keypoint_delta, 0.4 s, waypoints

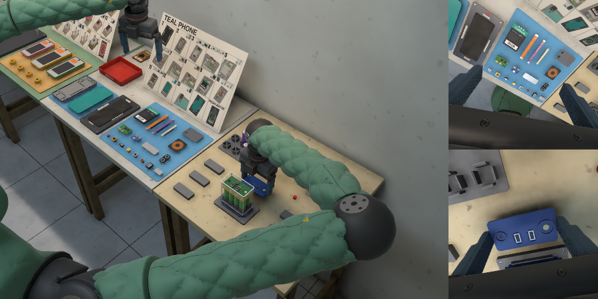R 101 1051 898, 0 100 0, 74 0 -68, 89. L -262 787 1217, 0 100 0, 93 0 -37, 110. Camera 1882, 0 71 70, 100 0 0

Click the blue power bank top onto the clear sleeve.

R494414493504499496495499504 L500500500
